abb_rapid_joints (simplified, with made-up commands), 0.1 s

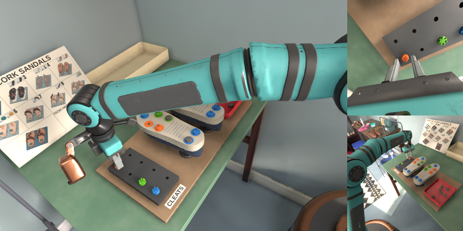R joints -36 26 80 0 74 -51, 746 499 58, 0 0 -100, -100 5 0, 32. Camera 280 603 610, 59 -44 -67, -67 -74 -10
MoveAbsJ [-36.1,26.4,79.5,-0.1,74.0,-51.0], v10, fine, tool0;
g_MoveTo 31.8;

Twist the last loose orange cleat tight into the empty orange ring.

MoveAbsJ [-36.1,26.5,79.9,-0.1,73.5,-51.0], v20, fine, tool0;
